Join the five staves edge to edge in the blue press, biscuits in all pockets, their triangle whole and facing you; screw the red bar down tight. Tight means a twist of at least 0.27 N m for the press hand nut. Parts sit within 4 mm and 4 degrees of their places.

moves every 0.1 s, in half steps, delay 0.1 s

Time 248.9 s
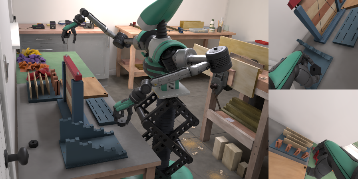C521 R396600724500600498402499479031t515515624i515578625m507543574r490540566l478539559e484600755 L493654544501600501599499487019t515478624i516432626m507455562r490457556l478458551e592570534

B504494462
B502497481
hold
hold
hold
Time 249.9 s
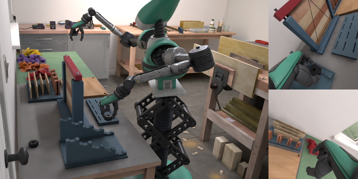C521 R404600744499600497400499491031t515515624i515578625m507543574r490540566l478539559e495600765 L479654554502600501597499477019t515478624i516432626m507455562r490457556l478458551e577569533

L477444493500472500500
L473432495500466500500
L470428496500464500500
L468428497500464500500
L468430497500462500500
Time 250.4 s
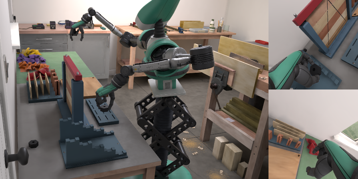C521 R404600744499600497400499491031t515515624i515578625m507543574r490540566l478539559e495600765 L473640552501600501600499501019t515478624i516432626m507455562r490457556l478458551e577569533

L467430500500462500500e468520479
L467432504500462500500e455526474
L468434508500462500500e444530473
L468436508499462498500
L467438511499462498500
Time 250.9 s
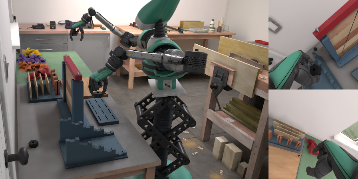C521 R404600744499600498400499491031t515515624i515578625m507543574r490540566l478539559e495600765 L465623552501600501594499534019t515478624i516432626m507455562r490457556l478458551e568574528

L466438511499462498500
L466440513498462501500
L466444513498464501500
L472452515499468498500
L475462514499474498500
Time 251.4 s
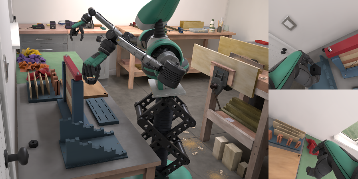C521 R404600744499600498400499491031t515515624i515578625m507543574r490540566l478539559e495600765 L457608555500600500578500562019t515478624i516432626m507455562r490457556l478458551e542588523

L480468514499478498500e427508514
L480472514499480498500e454466510
L483472515500480500500e472444506
L484474512498480501500t503478495i502522493e479434507
Re500502500 L484476512500482500500e483438510
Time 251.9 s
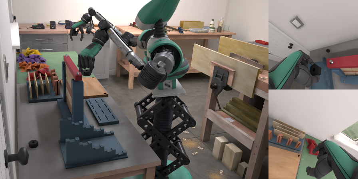C521 R404600744499600498400499491031t515515624i515578625m507543574r490540566l478539559e495600765 L451599558501600500564499577019t516478624i516432626m507455562r490457556l478458551e524587526

L479470516500478500500e480428518
L473468522500470500500e471416527
L468466526498464501500e465406538
L467472529500462500500e462412546
L467486529500464500500e463428548
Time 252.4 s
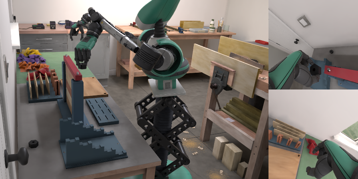C521 R404600744499600498400499491031t515515624i515578625m507543574r490540566l478539559e495600765 L445593563501600500545499589019t517478625i514432625m507455562r490457556l478458551e518568532

L472508526500468500500e467450542
L480528518498478501500t501478494e476472529
L489534510499488503500e491482515
L497528503501496502500e502490504
L503514501e503496501
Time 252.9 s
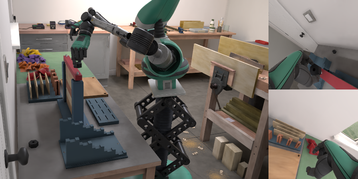C521 R403600744499600497400499491031t515515624i515578625m507543574r490540566l478539559e494600765 L439595568500600499523500597019t517478625i514432625m507455562r490457556l478458551e511557541

Lt500478494
hold
L500498500
hold
L501506497
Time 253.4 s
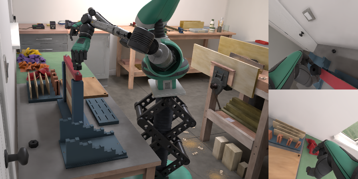C521 R404600744499600497400499491031t515515624i515578625m507543574r490540566l478539559e494600765 L439597569500600500523500597019t516478625i514432625m507455562r490457556l478458551e512556541

L501512497498500501500
L500516496
L501516497
L501514497
L502510499
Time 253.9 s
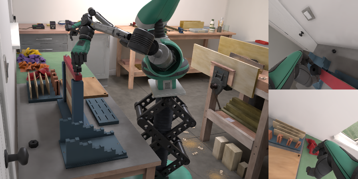C521 R404600744499600497400499491031t515515624i515578625m507543574r490540566l478539559e494600765 L439600568500600499523501597019t516478625i514432625m507455562r490457556l478458551e512557540

L500508500t500479494i504522493
L500510500498506501500
L499506498498544501500
L499506498500586500500e560532454
L501504497499612498500
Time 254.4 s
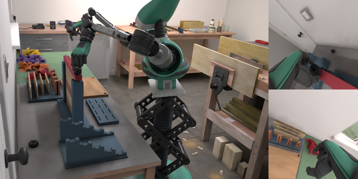C521 R404600744499600497400499491031t515515624i515578625m507543574r490540566l478539559e494600765 L439602568499600499532502595019t515478624i515432625m507455562r490457556l478458551e513559538

L501504497497618499500
L499504498497618499500
L499504498498618501500
L501504497500618500500
L501502497500612500500t500484496i502516495e538532487
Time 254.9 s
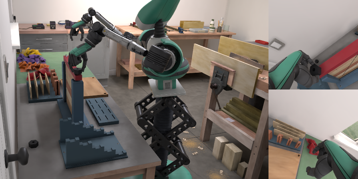C521 R404600744499600497400499491031t515515624i515578625m507543574r490540566l478539559e495600765 L439602568500600498596500527019t515478624i516432625m507455562r490457556l478458551e531573527

L500502496501574502500t500495499i501506499
L500500496499532503500t500501500i501500500
Lt499501500i500499500
L501500497500502500500t499502500i500499500
Lt499503500i500499500
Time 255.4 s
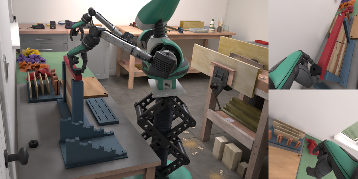C521 R404600744499600497400499491031t515515624i515578625m507543574r490540566l478539559e495600765 L439602568499600498597500474022t517479624i516429626m507455562r490457556l478458551e535577525

Lt499506500i500494500m500500502r500501501l500501501
Lt499507500i499489499m500501506r500501502
Lt499505500i499492500m500502507r500502506l501502505
Lm500501507r500501504l501501504
L501500502500498500500t500495500i500503500m499500506r500501508l501501507
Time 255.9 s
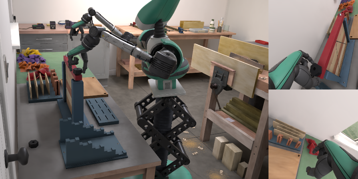C521 R404600744499600498400499491031t515515624i515578625m507543574r490540566l478539559e494600765 L439602568499600499597500474033t515486624i515420625m507457568r490458558l478460553e535577525

L499498503501494497500t500493500i500505500
L500498504503490497500i500505500
L500498504503492497500i500505500m500500501
Lt500496499i500506499r500500499l500500499
Lt500499500i500502500r500501500l500501500
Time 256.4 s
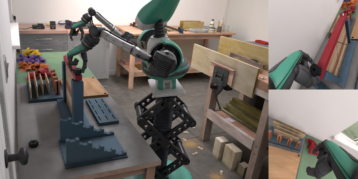C521 R404600744499600497400499491031t515515624i515578625m507543574r490540566l478539559e494600765 L439602568501600500598499479025t515480624i515425626m506457574r490459566l479461560e534576525

Lt500497500i500504500l500500499
Lt501490498i501510498m500500498r500500498l500500498
Lt501483496i502517495m500500497r500500497l501500497
Lt501480495i502518495m500500497r500500497l501499497
Lt501479495i502519495m500500497r500500497
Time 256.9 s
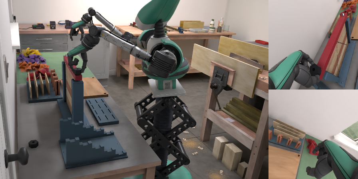C521 R404600744499600497400499491031t515515624i515578625m507543574r490540566l478539559e494600765 L439602568501600500598499479019t515477624i516431625m506457572r490460564l479461557e534576525

L500502500m500500497r500500497l501500498
L500506500500508500500m500500497r500500497l500500498
L500508500500542500500m500500497r500500497l500500498
L499506498500580500500
L499506498500604500500m500500497r500499498l500499498
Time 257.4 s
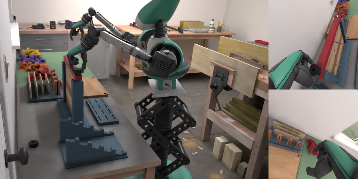C521 R404600744499600497400499491031t515515624i515578625m507543574r490540566l478539559e494600765 L439602569501600500593499462018t515477624i515431625m506457567r490460559l479460554e534577525

L497506499500610500500
L497506499502610499500e441474521
L497506499502610499500m500499498r499499498l500499499
L497506499503610501500
L498506501503604501500t500485496i502515496m500499499r500499499
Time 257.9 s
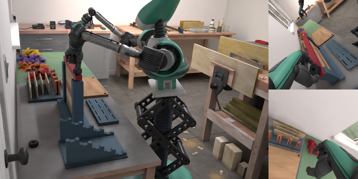C521 R404600744499600498400499491031t515515624i515578625m507543574r490540566l478539559e494600765 L439602568501600499526499403018t516477624i515431625m506456564r490459557l478459552e523573529

L498504501502570499500t500495499i501505499m500500501r500500501
L498502501500532500500t500501500i500499500m500501501r501501501l500501501
Lt499501500m500501501
Lt499502500i500498500
Lt499502500i500498500
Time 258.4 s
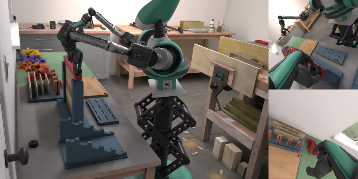C521 R404600744499600498400499491031t515515624i515578625m507543574r490540566l478539559e494600765 L439603568501600500486500401021t517479624i515429625m506457564r491460557l478459552e511571535

L498500501t499506500i500494500m500500502r500500501l501500501
Lt499507500i500493500m500500505r500501503l500500503
Li500494500m500500506r499499505l500501503
Lt499503500m500500506r499500504
L506496493m500500505l500500502e506490499
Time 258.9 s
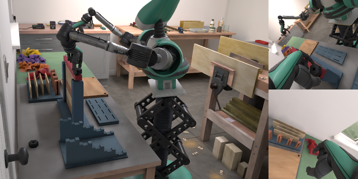C521 R404600744499600497400499491031t515515624i515578625m507543574r490540566l478539559e494600765 L439603569501600500486500401032t516486624i515421625m506457570r490460561l478460555e511571535

L512492483497500499500r500500502l500500502e514492496
L520490471r500500502
L526496461r500500502l501500502
L519500451r500500502
L501500445
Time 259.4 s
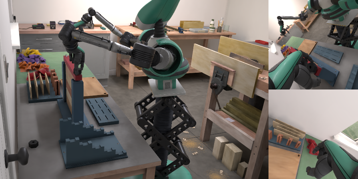C521 R404600744499600497400499491031t515515624i515578625m507543574r490540566l478539559e495600765 L443602563502600499486499401036t515487624i515416625m506457574r490460565l478460558e514570533

L475500452i500506500l500501501
L451500470i499508500
L440502499i498506500
L447502529i498500500
L472502548i498496500e482488517
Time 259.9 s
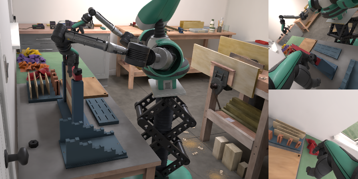C521 R404600743499600498400499491031t515515624i515578625m507543574r490540566l478539559e495600765 L435602555502600500485500401030t515487624i516427625m506457574r490460566l478461559e508570537

L499500555i498492501
L526500547i498490501
L544500528i500490501
L553500504
L548500480
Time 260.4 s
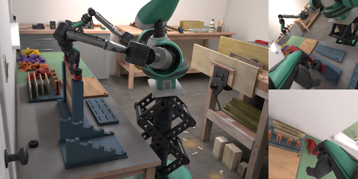C521 R403600744499600497400499491031t515515624i515578625m507543574r490540566l478539559e494600765 L438602565502600499486499401035t515487624i513417626m506457574r490460566l478461559e509569536

L532500463i502502500
L510500451
L484500452i501507499
L459502464i500509499
L442502489i499509499e450482534
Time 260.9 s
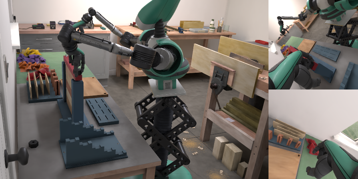C521 R404600744499600497400499491031t515515624i515578625m507543574r490540566l478539559e494600765 L442602556502600499485499401036t515487624i519415625m506457574r490460566l478461559e514572533

L440502519i497504500
L458502543i497498500
L488500556i497494501
L517500552i497491501
L540500534i499490501
